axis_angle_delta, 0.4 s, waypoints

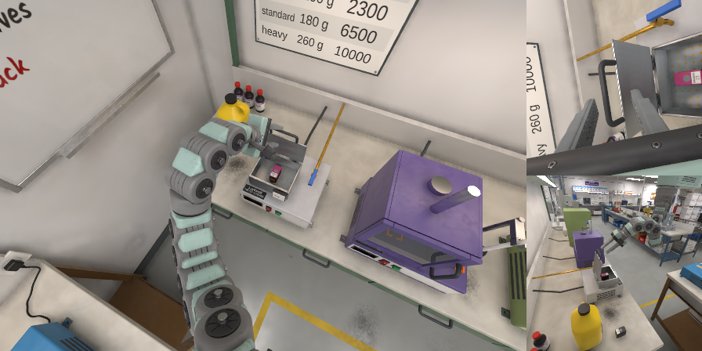R 696 184 392, 71 -23 -67, -70 -8 -71, 46. Camera 278 28 946, 42 21 -88, 44 -90 0

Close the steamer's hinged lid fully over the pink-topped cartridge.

position: 0.8 0.0 1.3; rotation: 0.62 -0.15 -0.77 4.2
